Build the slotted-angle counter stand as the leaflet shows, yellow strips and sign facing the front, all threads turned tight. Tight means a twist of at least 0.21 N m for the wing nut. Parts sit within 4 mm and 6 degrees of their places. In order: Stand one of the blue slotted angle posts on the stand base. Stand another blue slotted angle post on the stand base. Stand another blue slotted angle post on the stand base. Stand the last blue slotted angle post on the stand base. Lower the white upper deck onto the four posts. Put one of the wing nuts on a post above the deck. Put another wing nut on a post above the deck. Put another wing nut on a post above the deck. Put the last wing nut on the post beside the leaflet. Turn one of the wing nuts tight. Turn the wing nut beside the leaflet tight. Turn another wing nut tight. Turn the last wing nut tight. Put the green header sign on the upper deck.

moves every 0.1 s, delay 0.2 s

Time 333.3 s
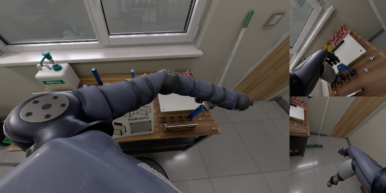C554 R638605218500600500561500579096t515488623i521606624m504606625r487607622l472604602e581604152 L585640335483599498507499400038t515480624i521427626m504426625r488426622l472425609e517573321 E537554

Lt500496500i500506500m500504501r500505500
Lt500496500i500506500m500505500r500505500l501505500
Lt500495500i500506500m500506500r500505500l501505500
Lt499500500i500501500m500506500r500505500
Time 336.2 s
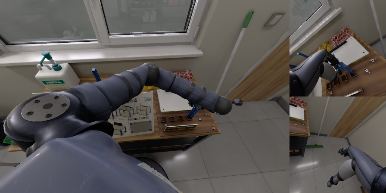C554 R638605218500600500561500579096t515488623i521606624m504606625r487607622l472604602e581604152 L576639333506600503510502400012t516467624i516433626m504447623r488447622l473445609e501576334 E537554

hold
Lt505466483i499532486m500505497
Lt505467484i498529488
L500500500500500500500t502483494i499516495m500501499
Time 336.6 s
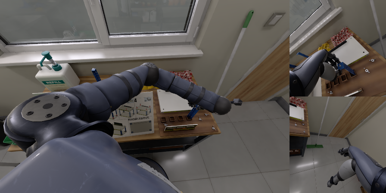C554 R638605218500600500561500579096t515488623i521606624m504606625r487607622l472604602e581604152 L576639333506600502510502400010t514466623i521434627m504448623r488447622l473445609e501576334 E537554

Lt499500500i499500500m500496502
Lt499502500i493498500m500494503r500498500l500498500
Lt501503500i498498500m500494502r500496500l500497500
Lt501504500i499497500m500494501r500495500l500495500
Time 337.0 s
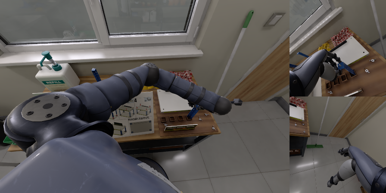C554 R638605218500600500561500579096t515488623i521606624m504606625r487607622l472604602e581604152 L576639333506600503510502401011t513467623i523432627m504450622r488447622l473445609e501576334 E537554

Lt501508500i499493499m500486501r500491500l500490500
Lt501512500i499491498m500485501r500487500l500484501
Lt501510501i499496499m500485502
Lm500491501r500489500l500489500
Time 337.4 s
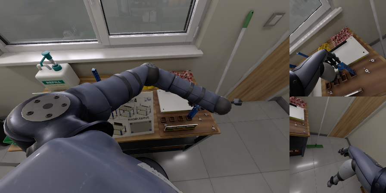C554 R638605218500600500561500579096t515488623i521606624m504606625r487607622l472604602e581604152 L576640334506600503510502400021t514471624i522429627m504442624r488441621l473439609e501576334 E537554

Lt500502501i500502500m500495501r500493500
hold
Lt500499500
hold
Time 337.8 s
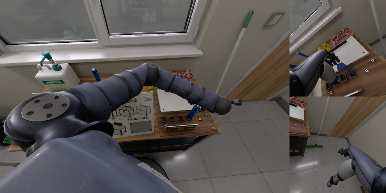C554 R638605218500600500561500579096t515488623i521606624m504606625r487607622l472604602e581604152 L576639334506600502510502400041t515481625i521425626m504427625r488426622l472424609e501576334 E537554

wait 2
L502499501500503502500
L504499502499507503500
L506499502498508504500
L505499503498508504500
